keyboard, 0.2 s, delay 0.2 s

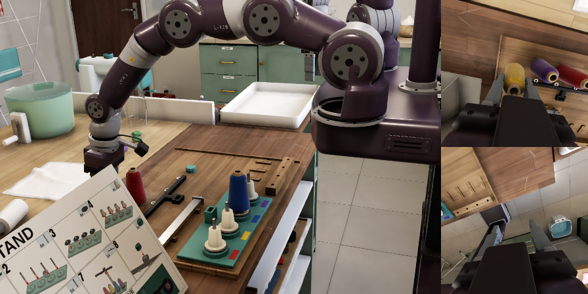R 273 372 1478, 0 100 -1, 52 1 86, 62. L -296 522 1021, -13 99 5, 33 0 94, 43. Base. Camera 650, -2 38 93, 100 4 0

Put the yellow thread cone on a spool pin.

L> d44 r14 s4 e2 x10
